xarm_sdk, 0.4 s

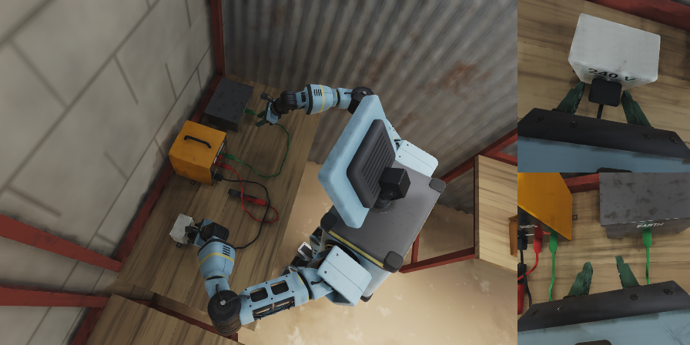R 647 -181 168, 49 28 -83, 50 -87 0, 43. L 524 407 53, 54 20 -82, 34 -94 0, 66. Base. Camera 180 511 1302, 23 -37 -90, -77 -63 7
right.set_servo_cartesian([647.5, -181.0, 167.7, 179.8, -34.2, 30.0])
right.set_gripper_position(329)
left.set_servo_cartesian([523.8, 407.2, 53.2, 179.9, -35.1, 20.2])
left.set_gripper_position(513)
base.move(0.0, 0.0, 0.0)

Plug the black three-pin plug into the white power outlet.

right.set_servo_cartesian([647.6, -181.0, 167.9, 179.8, -34.2, 30.0])
left.set_servo_cartesian([489.7, 394.5, 104.0, 179.9, -35.1, 20.2])
base.move(0.2, 0.1, 0.0)
